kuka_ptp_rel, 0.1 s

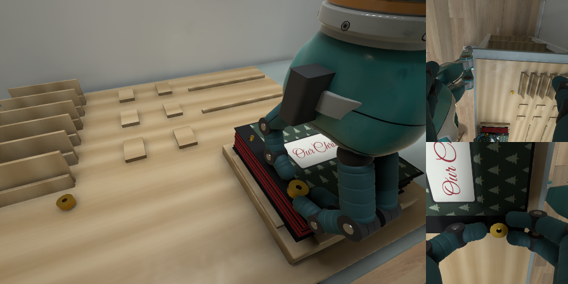R joints 75 61 -80 141 72 -81 -85, 265 -155 68, 1 1 -100, -100 -3 -1, 19, tips 0 -19 129, 12 17 130, -12 17 130. L joints 111 106 -73 126 -59 102 47, 289 343 354, 1 0 -100, 100 0 1, 126, tips 0 75 145, 12 -74 147, -12 -74 147. Torso joints 482. Base. Head -22 42. Camera 186 -31 243, 69 -28 -67, -37 -93 0

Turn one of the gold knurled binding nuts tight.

R: PTP_REL {A1 0.99, A2 0.25, A3 -1.09, A4 0.16, A5 -0.10, A6 0.80, A7 -12.12}
R: GRIP(19.0)
